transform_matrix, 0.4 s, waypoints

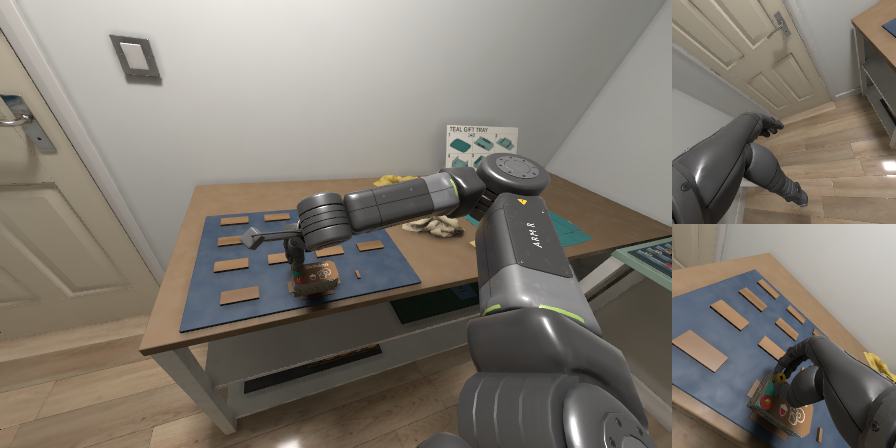R 461 -227 74, 0 1 -100, 97 -26 0, 10, tips 14 34 124, 24 59 125, 6 59 125, -10 40 58, -21 40 53. L 404 449 289, 0 0 -100, -100 0 0, 96, tips 15 12 123, 21 -106 124, 4 -106 125, -13 -107 122, -28 -104 102. Base. Head -38 30. Camera 152 -55 470, 59 -53 -61, -60 -79 11
right matrix: 0.261 0.965 0.000 0.461 0.965 -0.261 0.006 -0.227 0.005 -0.002 -1.000 0.074; gripper: 0.010; thumb: 0.014 0.034 0.124; index: 0.024 0.059 0.125; middle: 0.006 0.059 0.125; ring: -0.010 0.040 0.058; little: -0.021 0.040 0.053
left matrix: 0.001 -1.000 -0.002 0.404 -1.000 -0.001 -0.001 0.449 0.001 0.002 -1.000 0.289; gripper: 0.096; thumb: 0.015 0.012 0.123; index: 0.021 -0.106 0.124; middle: 0.004 -0.106 0.125; ring: -0.013 -0.107 0.122; little: -0.028 -0.104 0.102
base: 0.000 0.000 0.000
head: -0.658 0.527

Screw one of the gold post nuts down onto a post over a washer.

right matrix: 0.932 0.363 -0.002 0.462 0.363 -0.932 0.002 -0.226 -0.001 -0.003 -1.000 0.074; gripper: 0.000; thumb: 0.016 0.043 0.122; index: 0.023 0.054 0.123; middle: 0.006 0.055 0.123; ring: -0.011 0.042 0.056; little: -0.021 0.041 0.051
left matrix: 0.001 -1.000 -0.002 0.405 -1.000 -0.001 -0.003 0.450 0.003 0.002 -1.000 0.289
